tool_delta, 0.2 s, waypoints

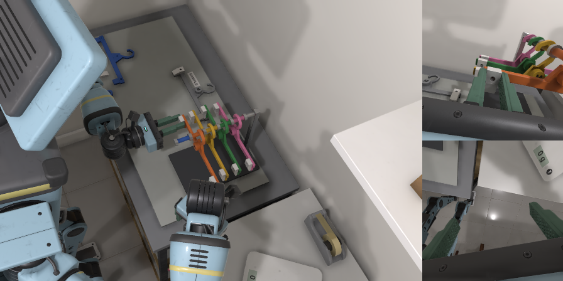R 50 991 335, -1 100 0, 77 1 -64, 110. L -12 1101 719, 90 1 44, 44 0 -90, 20. Base. Camera 2072, 7 86 51, 100 -8 0

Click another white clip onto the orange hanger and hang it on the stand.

R500500500500500499500 L493485501499501500480 B500500500
